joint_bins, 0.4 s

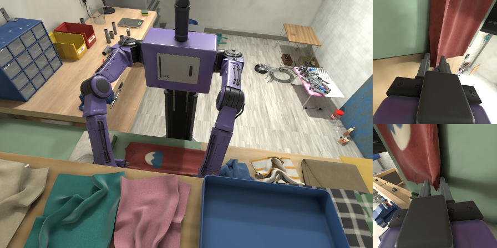R joints 93 12 34 54 -3 -100 -41, 495 -201 809, -57 0 -82, 82 0 -57, 26. L joints 98 -2 9 56 23 -93 -53, 487 177 809, -58 0 -82, -82 0 58, 26. Torso joints 773. Base. Camera 913 98 1686, -65 -3 -76, -11 99 6

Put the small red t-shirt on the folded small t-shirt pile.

148 134 127 147 111 154 123 79 152 128 126 151 116 159 117 80 128 128 128 128
